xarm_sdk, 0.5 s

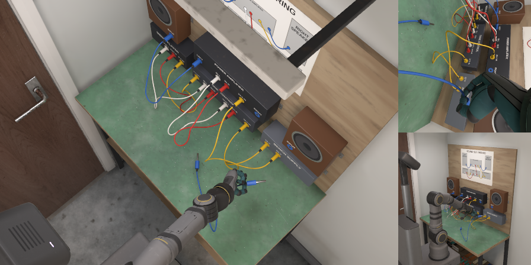R 497 43 185, 54 -48 -70, 68 73 3, 0, tips 14 32 89, 16 43 91, 5 38 52. Base. Camera 109 -168 1593, 26 28 -92, 74 -67 0
arm.set_servo_cartesian([496.5, 42.8, 184.9, 177.8, 45.9, 135.3])
arm.set_gripper_position(0)
arm.move_thumb(14.0, 32.3, 89.4)
arm.move_index(16.2, 43.4, 91.3)
arm.move_middle(5.3, 38.3, 52.4)
base.move(0.0, 0.0, 0.0)

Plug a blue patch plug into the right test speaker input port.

arm.set_servo_cartesian([531.3, 37.3, 213.1, 182.8, 38.9, 160.2])
arm.move_thumb(17.2, 50.7, 79.1)
arm.move_index(19.4, 25.9, 78.5)
arm.move_middle(5.3, 38.4, 52.4)
